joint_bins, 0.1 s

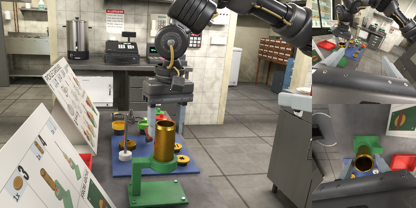R joints 113 9 -128 78 -62 29 -117, 612 -155 183, 0 0 -100, 100 8 0, 61. L joints 47 44 -29 127 -50 15 -96, 447 83 329, 7 -99 -15, -99 -8 8, 110. Torso joints 792. Camera 836 415 431, -31 -90 -29, -95 31 5

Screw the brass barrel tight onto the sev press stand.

128 128 128 128 128 128 126 48 128 128 128 128 128 128 128 255 128
